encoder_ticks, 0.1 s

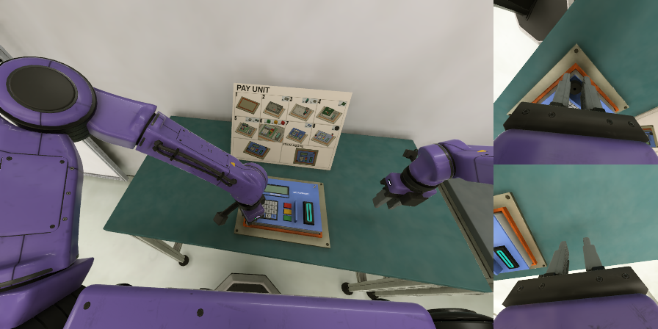R joints 170 39 -17 124 116 51 5, 380 -400 116, 0 0 -100, -10 -100 0, 30. L joints 122 10 53 121 -57 -59 51, 337 10 65, 0 0 -100, 86 52 0, 24. Torso joints 787. Base. Camera 124 3 634, 59 3 -81, 5 -100 0
3979,2489,1850,3461,3369,2626,2109,30,3433,2166,2655,3420,1397,1376,2623,24,787,0,0,2048

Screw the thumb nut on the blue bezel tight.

3979,2489,1850,3462,3369,2626,2110,30,3389,2198,2684,3416,1373,1323,2431,0,787,0,0,2048
